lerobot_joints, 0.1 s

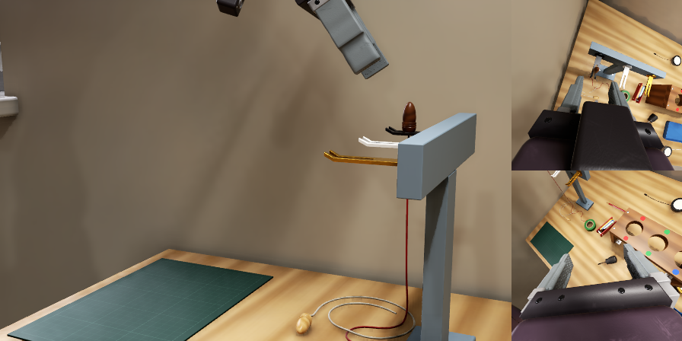R joints 32 -13 44 147 115 42 12, 293 -175 1072, 58 35 -73, 41 -91 -11, 94. L joints 7 11 52 75 57 23 -72, 566 179 1071, 50 -27 -82, -30 -95 13, 49. Torso joints 810. Base. Camera 474 -495 1085, -3 98 -19, 100 3 -1
{"right_j1.pos": 32.3, "right_j2.pos": -13.0, "right_j3.pos": 44.4, "right_j4.pos": 146.7, "right_j5.pos": 114.7, "right_j6.pos": 42.2, "right_j7.pos": 11.7, "right_grip.pos": 100, "left_j1.pos": 7.3, "left_j2.pos": 10.8, "left_j3.pos": 52.0, "left_j4.pos": 74.6, "left_j5.pos": 57.0, "left_j6.pos": 23.2, "left_j7.pos": -72.2, "left_grip.pos": 52, "t1.pos": 810.0, "forward.pos": 0.0, "left.pos": 0.0, "turn_left.pos": 0.0}

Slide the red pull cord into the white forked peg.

{"right_j1.pos": 32.3, "right_j2.pos": -12.9, "right_j3.pos": 44.4, "right_j4.pos": 146.6, "right_j5.pos": 114.7, "right_j6.pos": 42.2, "right_j7.pos": 11.7, "right_grip.pos": 100, "left_j1.pos": 6.6, "left_j2.pos": 11.7, "left_j3.pos": 52.2, "left_j4.pos": 71.8, "left_j5.pos": 54.5, "left_j6.pos": 23.0, "left_j7.pos": -77.3, "left_grip.pos": 49, "t1.pos": 810.0, "forward.pos": 0.0, "left.pos": -0.1, "turn_left.pos": 0.0}
